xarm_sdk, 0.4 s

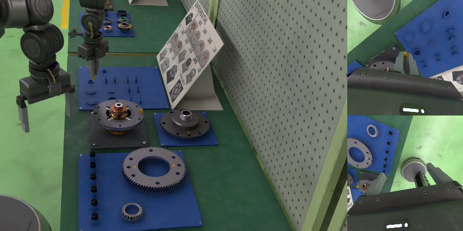R 420 -360 311, 0 0 -100, -73 -69 0, 110. L 435 194 148, 0 0 -100, 55 83 0, 11. Base. Camera 707 -1318 987, 2 83 -55, 100 3 9
right.set_servo_cartesian([420.5, -360.0, 311.3, -180.0, -0.1, -46.5])
right.set_gripper_position(850)
left.set_servo_cartesian([434.5, 193.5, 147.8, -179.9, -0.2, 146.5])
left.set_gripper_position(82)
base.move(0.0, 0.0, 0.0)

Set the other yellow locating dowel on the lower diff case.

right.set_servo_cartesian([420.0, -359.9, 311.6, -179.9, -0.1, -46.5])
left.set_servo_cartesian([458.8, 84.9, 147.0, -179.9, 0.1, 146.4])
left.set_gripper_position(58)
base.move(0.2, 0.0, 0.0)
